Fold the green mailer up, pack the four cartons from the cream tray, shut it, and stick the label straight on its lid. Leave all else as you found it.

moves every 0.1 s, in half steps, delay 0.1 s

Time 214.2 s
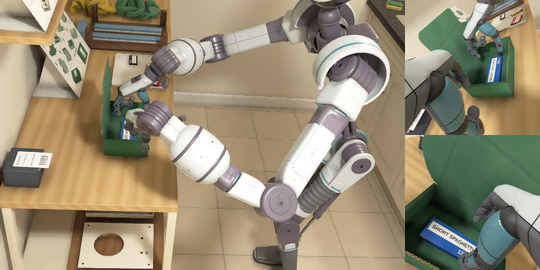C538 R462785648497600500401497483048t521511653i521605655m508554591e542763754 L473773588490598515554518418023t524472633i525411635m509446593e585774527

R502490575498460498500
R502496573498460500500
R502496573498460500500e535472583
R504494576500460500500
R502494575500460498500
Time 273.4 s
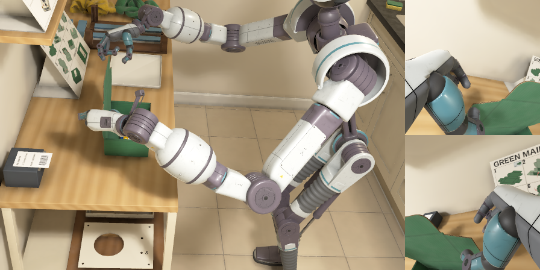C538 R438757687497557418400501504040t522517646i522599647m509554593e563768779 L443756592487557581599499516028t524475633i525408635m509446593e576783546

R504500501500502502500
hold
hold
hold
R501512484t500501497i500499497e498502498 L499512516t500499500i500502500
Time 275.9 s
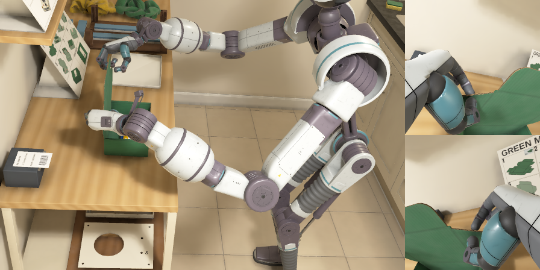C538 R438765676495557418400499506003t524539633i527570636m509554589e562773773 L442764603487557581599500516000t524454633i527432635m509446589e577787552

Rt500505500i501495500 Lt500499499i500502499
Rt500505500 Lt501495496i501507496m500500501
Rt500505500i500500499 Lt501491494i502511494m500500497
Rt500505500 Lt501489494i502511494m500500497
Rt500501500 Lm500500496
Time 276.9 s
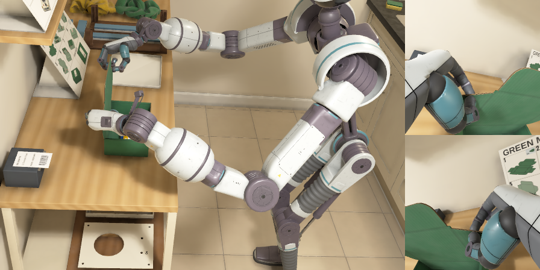C538 R438765676497557418400499503000t525546633i529565634m509554586e562772773 L442764603487557581599501515000t524452632i528434635m509445581e578788552

R520512499500532500500m500500496 L519516505500468498500
R523510496500538500500i498490495m500500496 L521516509500462498500
R520510491500538500500 L518514513500460498500
R518510487500540500500t500511495m500501497e527548468 L516514515500462498500
R519510485500540500500 L515514519500462498500
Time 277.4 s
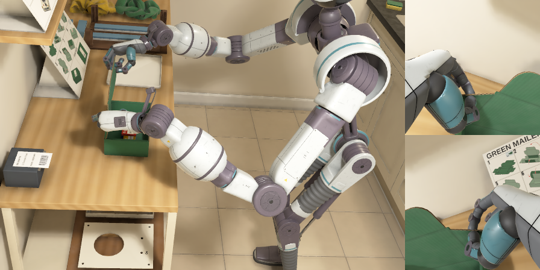C538 R443766676475557422405499530000t525547632i532564634m509554581e570781771 L446765603464557574590501543000t525452632i528433635m509444578e587797557

R519510481500540500500 L517514523500462498500
R516510476500540500500 L514512529500462498500
R514510474500540498500 L511512530498462498500
R513510470500538498500 L509512532498462498500e506528578
R513508468502538500500 L507510534500462498500e501516559
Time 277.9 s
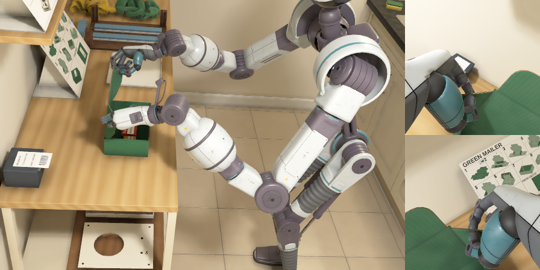C538 R446766675450557435421500561000t525548632i532565635m509555579e573794756 L450765606442557558571501570000t524451631i527432635m509444578e591806574

R512510465502538500500 L504512535500462498500e494506539
R510510463502540498500 L500512535500462498500e485500530
R507510459502538498500 L498512536500462498500e477496527
R502510452502536498500 L495512544498464498500e469490529
R499510455504528499500 L493510541498474498500e472490524
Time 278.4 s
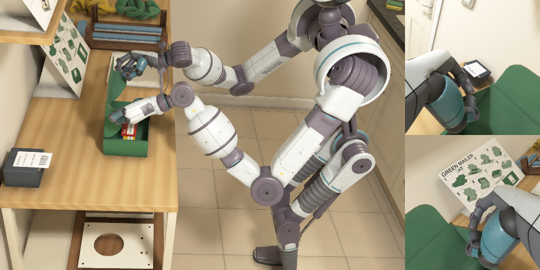C538 R448766671431556455446501584000t525548632i532569636m509555579e571800734 L451765611425556536543500590000t525451633i527430636m509444578e588806582

R497510467 L493512529498488498500e484494514
R496510477502502498500
hold
Ri498483491
R496510485
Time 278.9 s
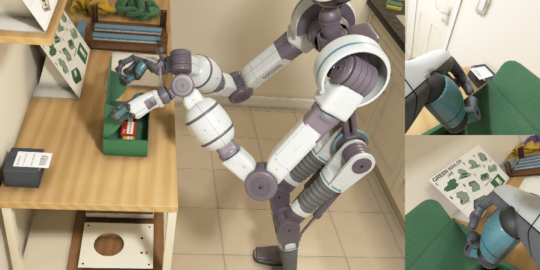C538 R448766668426556464456501590000t526546634i532571637m509555579e569801728 L451765614422556527534501594000t526453634i527428636m509444578e586805584

hold
hold
hold
Li503517491
hold
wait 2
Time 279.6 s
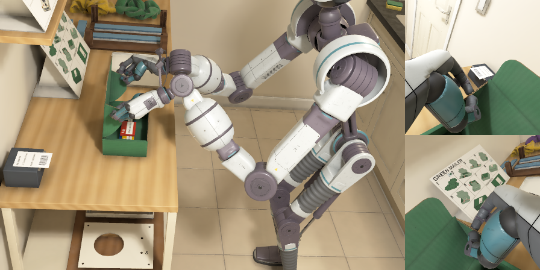C538 R448766667426557464456500590000t526548633i527571637m509555579e569800728 L451766614422557527534501594000t527452634i527427637m509444578e585805584

Rt499510495i504482491
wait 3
R516514490502496502500t498509495 L514514514500504502500t498491494e516504476
R534522491501496506500t498508496i503483491 L532520515499504506500t498491495i503516492e535512469
R544530491501496508500t498507496 L544530515499504508500t498492495e551522472
R544534491498496510500i502484492 L542534517501506508500
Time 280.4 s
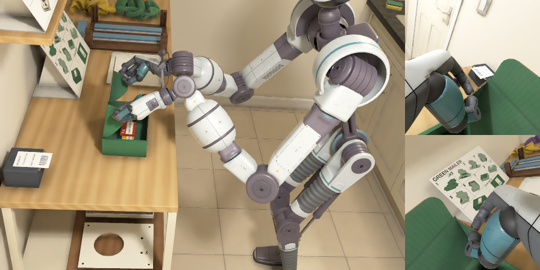C538 R452768668425555464456499590000t526547633i532572638m509555579e575804731 L455767614421555527533502594000t526453634i527427636m509444578e591807579

R540534488498494510500t499509495i494485492e548522526 L538536516501506508500t499490494i503515494
R538536490500494510500e548518528 L536538514499504508500
R535542494503496509500e548516528 L535542512499504508500
R533546495501496508500e551516524 L533544511499504508500
R529548499501496508500e549514524 L529546509499504508500
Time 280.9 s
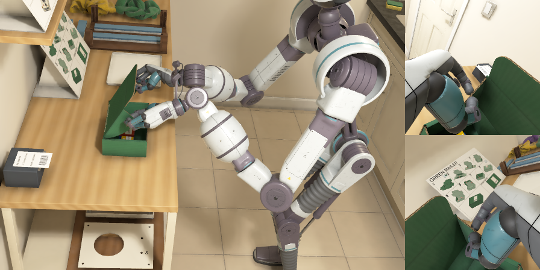C538 R462776668420548463456496590000t524546634i527570637m509555579e587809737 L465775615417548527533505594000t526454635i527427636m509444578e605813577

R526550500501496508500e549514524 L525548506499504508500
R522552500501498506500e547512522 L521552505499504508500
R518554499499498506500t500509495e543510519 L520552503499504508500
R514554500499498508500e542508519 L516554503499504508500
R512554502501496508500e538508518 L512552502499504506500
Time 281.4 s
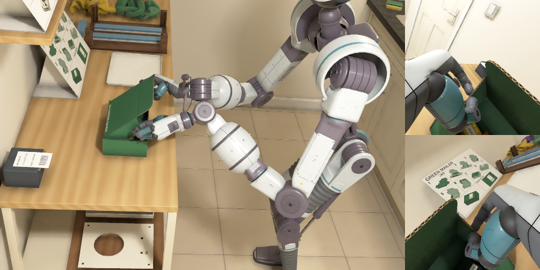C538 R467787669417542463456493590000t524546634i527569636m509555579e598812741 L470786615413542527534508594000t525454635i528429636m509444578e619815574

R506536499t499509494e522504512 L506534503499502504500
Re509502506 L501516504
R501506496
R501506496500498498500
Lt501490493i501511495
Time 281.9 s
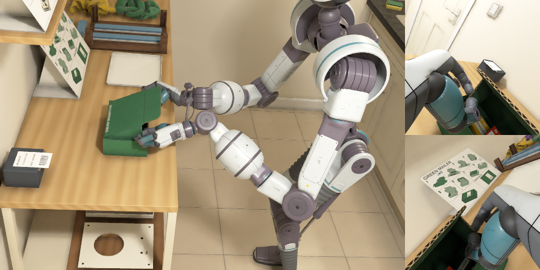C538 R468792670416539462456491589000t524545634i527568636m509555579e602812743 L472791615412539527533509594000t525454635i528429636m509444578e622816574

Rt499505497i501494497
Rt500501500i500499500
Rt500499500i500501500
hold
Rt500499500i500501500
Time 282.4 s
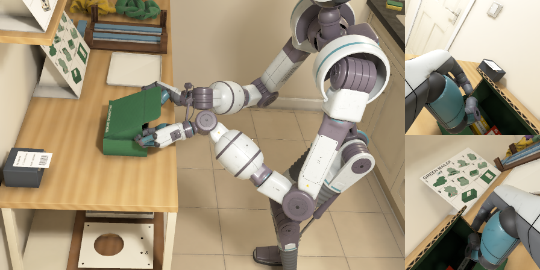C538 R469792669416539462456492589000t524544634i527570636m509555579e602812743 L472791615412539527533509594000t525454634i527430635m509444578e622816574

Rt500498500i500501500
Rt499494500i499505500m500500501
Rt499489500i499510499m500499506
Rt499486499i498513498m500498509
Rt499484499i498514498m500499509
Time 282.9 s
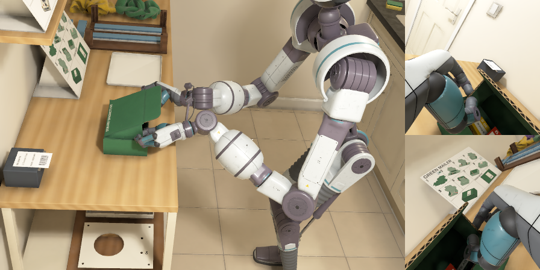C538 R469792669416539462455492589009t525537634i526578636m509554583e601812743 L472791615412539528534509594000t525454634i527430635m509444578e622816574

Rt499483499i499510500m500498506 Lt502490495i502510496
Rt500486499i500504501m500499506
Ri500500501m499501506
Rt501502500m499501506
R511494508t501508501m499502506
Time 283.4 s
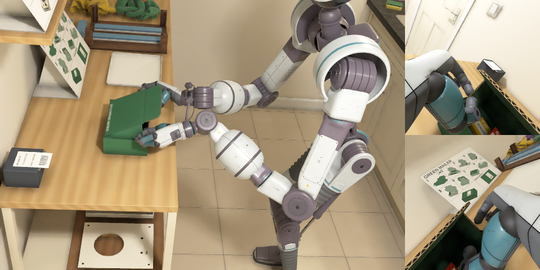C538 R469792669417540462455491589033t525517633i525589635m509552589e601812743 L472791615412539528534509594000t526454634i528431636m509444578e622816574

R539470521t500509500m500503507e522498526
R553448533500496498500m500503504e520490550
R548438540506488491500t499503500m500501499e505476570
R526446541509478483500e483464580
R502458535511474480500m500499497e466452584
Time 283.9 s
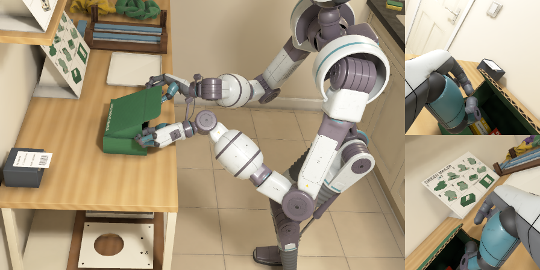C538 R479782675420544458450491586025t524527633i525588635m508555595e603808755 L472791615412539528534509594000t526454634i528431636m509444578e622816574

R489468531514472478500
R485470528514472478500
R485474528514470478500
R486472526512470478500
R484472526512470478500
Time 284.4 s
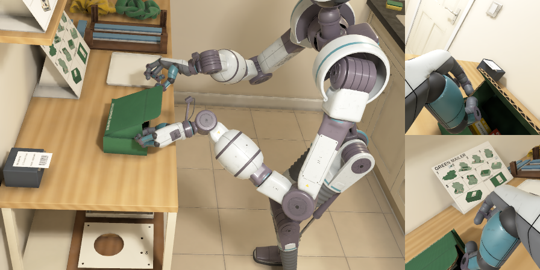C538 R477775682442562448429493571024t524527633i525588635m508554593e592794773 L471791615412539528534509594000t526454634i528431636m509444578e622816574

R484472526514472476500
R481472527514472476500e449426554
R481472527512472478500e452426549
R484472526512472478500
R484474526514472478500
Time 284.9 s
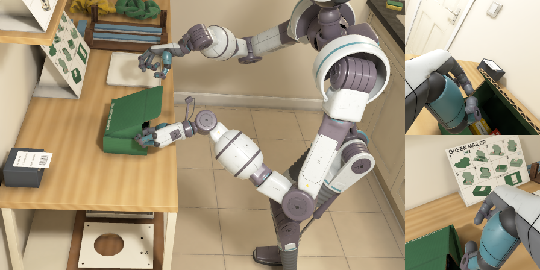C538 R474769688469577444414502551024t524527633i525588635m508554593e580777785 L471791615412539528534509594000t526454634i528431636m509444578e622816574

R482472523514470478500
R482476523512470478500
R487480518509478481500
R492490511
hold
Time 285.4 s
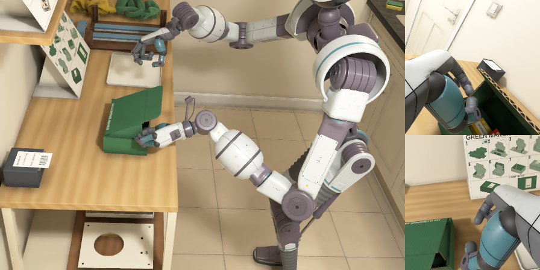C538 R472764694495586449406514532024t524527633i525588635m508554593e571766788 L471791615412540528534509594000t526454634i528431636m509444578e622816574

R500500500500500500500
hold
hold
Rt500498504i499505506m500500505
Rt500487515i500517516m499504525
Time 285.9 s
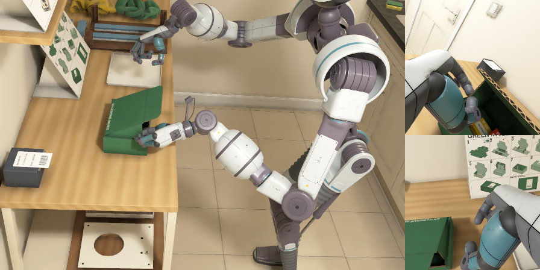C538 R472763694496586449406514531025t524527634i525590637m508554594e571766788 L471791615412540528534509594000t526454634i528431636m509444578e622816574

Rt502472520i502532518m498530551
Rt501467514i504530511m498558552
Rt497474504i505521502m499568533
Ri504509498m500547510
Rt497494498i502503499m500523501
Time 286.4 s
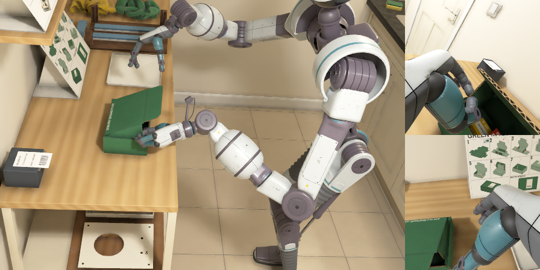C538 R472763694495586449406514531116t523489653i529627654m506623655e571766788 L471791615412540528534509594000t526454634i528431636m509444578e622816574

Lt502490495
hold
hold
R494500477509490493500
R487498453518480489500
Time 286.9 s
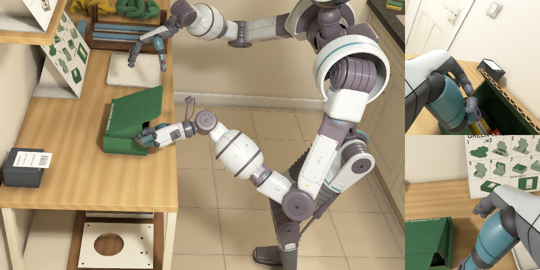C538 R472764693498587450406515530119t522486652i530626655m506630655e569765787 L472791615412540528534509594000t527454634i528431636m509444578e622816574

R480494436525474486500 L500502500500502500500
R480496434525474484500 L498502498
R484496437525474484500
R486496437525474486500
R484498435525474486500
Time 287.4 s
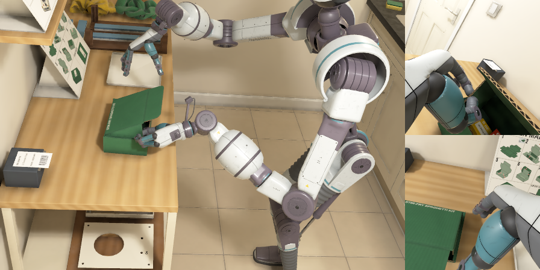C538 R468763678519594471403523512119t521486652i530626655m506630655e549758771 L471791615412539528534509594000t527454634i528432636m509444578e622816574

R483498428525474486500
R485502419525474486500e431460414
R486506409523476485500e433454410
R488512399520480487500e436442417
R491516393516484490500e447452414
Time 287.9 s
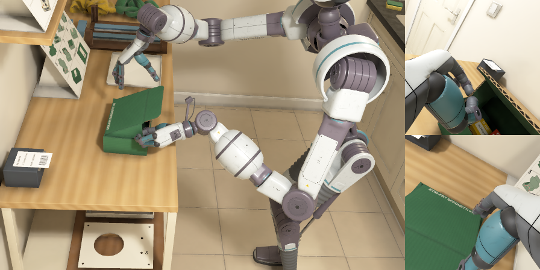C538 R465764658535594497406535497119t521486652i530626655m506630655e531747749 L471791615412539528534509594000t527454634i528432636m509444578e622816574

R495520392509490495500e461476413
R501524393e476498413
R503528395500498502500
R503526403
R502518438
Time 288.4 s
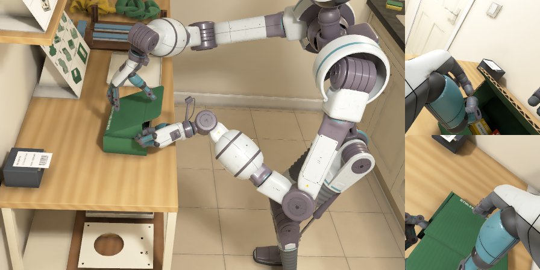C538 R465770632537593503407537494119t522486652i530627655m506630655e525745727 L471791615412539528534509594000t527454634i528432636m509444578e622816574

R500508476
hold
hold
R500500502500500500500
hold
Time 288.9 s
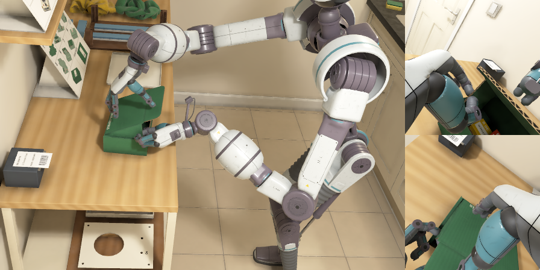C538 R465771629537593502407537494119t521486652i530627655m506630655e524745725 L471791615412539528534509594000t527454634i528432636m509444578e622816574

hold
hold
hold
R500500500
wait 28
R506506503501504496500 Lt501493497i501507496
R511512508499510492500 Lt500498499i500503499
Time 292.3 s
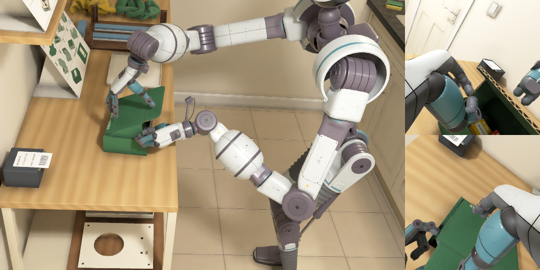C538 R466771629537593502407537495119t521486652i530627654m506630655e524745725 L471791615412539528534509594000t527454634i528432636m509444578e622816574

R515518510500512490500e503504509 Lt500501500i500499500
R515516510500512490500e500496512 L506496499
R509510506 L532474489t500501500i500498500
L556452479500502500500t500501500e532496465
L551448472501512496500t500503499i500497500
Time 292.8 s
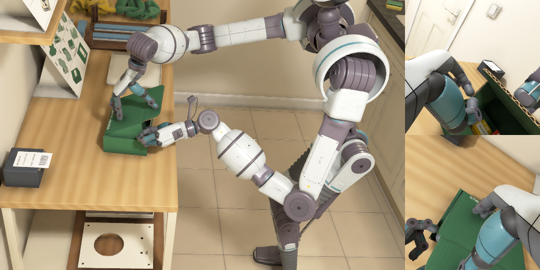C538 R469774630543590499410543501119t522486652i530627654m506630655e525746727 L477787614413540528535509593000t527456634i527430636m509444578e625816571

L525462474501524494500t499506500i499493500m500501506
L493480479502534490500t498509500i499490500m500502509
R498504500502500502500 L474494484502538490500t498511501i498489500m500501511e474446388
R504510501501500508500e501494518 L464500486500540490500t498511501i498489500
R512518500501500516500e505500531 L462504486500540490500t499511500i498489499m500499505
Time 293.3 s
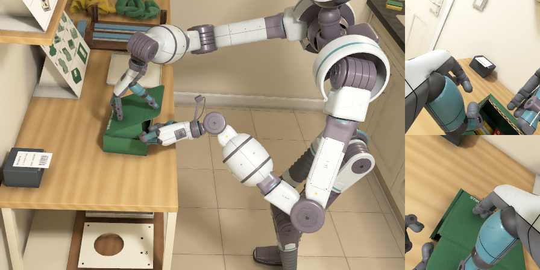C538 R469775630541591499409541502119t521485651i530627654m506630655e525745728 L477782610426545550559506581017t525468635i526417636m509446590e622805547

R518522501500500522500e511510534 L464502486502538488500t498511503i498489502
R520526501500500524500 L464504486502538488500t496511509i498491507
R518526501500500524500 L461500488502540488500t496510514i497491512m500500501
R518528499500500524500t500502500 L459502487502540488500t499507513i498493515
R516526501500500524500 L458502487502538490500t501509510i499490512
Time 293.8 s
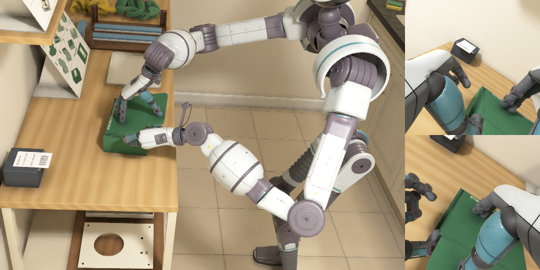C538 R472781630522598500402522502119t521487652i530627654m506630655e528749735 L469783608452551571582498557043t519486648i522400649m509446593e611786524

R516528499500500522500 L458502487502538490500t503510505i500493505
R514532500500500522500t501498499 L459502489502538488500t505512502i500489501
R512530500500500522500 L459500487502538488500t506514500i500488500
R510524500500500514500 L458500487502536488500t508512500
Rt502502501 L458502487500536488500t502504500e433434491
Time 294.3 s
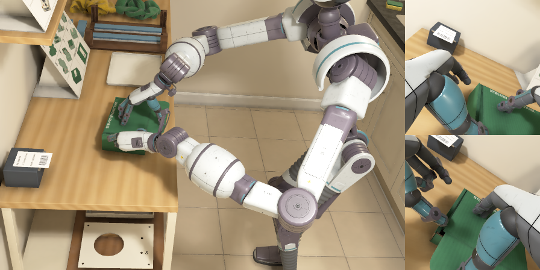C538 R475787630504600500400504502119t521488651i530627654m506631654e531754739 L460784606482553583596490528070t523504653i521383654m509446593e596764513

Rt502504501 L457504489500538488500t499498500
Rt502505501 L457504491502538490500t498496500
Rt502504501m500499500 L458506495502538490500
L459506502502536490500
Rm500498500 L462512520502534490500
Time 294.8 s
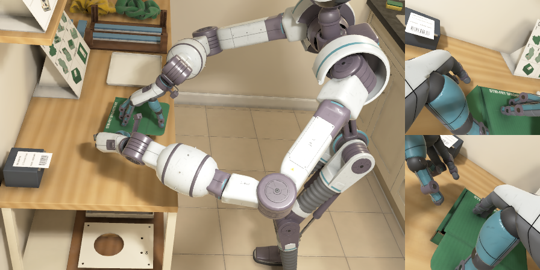C538 R475787630504600500400504502118t523491652i530627654m506631655e531754739 L451786604514552584598481496068t522502653i521382654m509446593e578760521

Rm500499500 L466520535499528492500
L479518529499516496500
Rt500501500
L500502498
hold
